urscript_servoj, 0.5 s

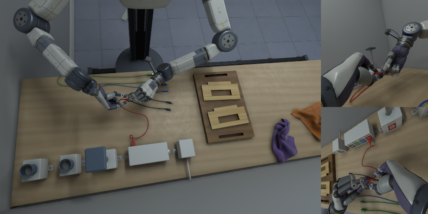R joints 43 52 -51 99 85 -57 80, 542 -146 115, -20 88 -44, 72 -17 -67, 7, tips 15 31 124, 16 62 126, 6 43 74, -10 40 66, -21 39 60. L joints 57 26 -98 95 -70 -36 157, 546 -114 121, 37 -80 -47, -62 17 -77, 0, tips 16 -35 124, 16 -54 126, 7 -45 64, -10 -43 57, -21 -42 51. Torso joints 708. Base. Camera 826 -111 907, -28 16 -95, 14 98 13
servoj([0.7456, 0.9094, -0.8917, 1.7360, 1.4828, -0.9977, 1.3977]) # right
rq_move(236) # right
set_thumb([0.015, 0.031, 0.124]) # right
set_index([0.016, 0.062, 0.126]) # right
set_middle([0.006, 0.043, 0.074]) # right
set_ring([-0.010, 0.040, 0.066]) # right
set_little([-0.021, 0.039, 0.060]) # right
servoj([1.0027, 0.4533, -1.7168, 1.6541, -1.2176, -0.6344, 2.7347]) # left
rq_move(255) # left
set_thumb([0.016, -0.035, 0.124]) # left
set_index([0.016, -0.054, 0.126]) # left
set_middle([0.007, -0.045, 0.064]) # left
set_ring([-0.010, -0.043, 0.057]) # left
set_little([-0.021, -0.042, 0.051]) # left
set_torso([0.708])
set_base([0.000, 0.000, 0.0000])

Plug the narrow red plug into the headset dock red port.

servoj([0.7453, 0.9079, -0.8930, 1.7395, 1.4786, -0.9968, 1.4030]) # right
rq_move(254) # right
set_thumb([0.015, 0.038, 0.124]) # right
set_index([0.016, 0.056, 0.125]) # right
rq_move(254) # left
set_thumb([0.017, -0.042, 0.123]) # left
set_index([0.017, -0.046, 0.123]) # left
set_ring([-0.011, -0.043, 0.056]) # left
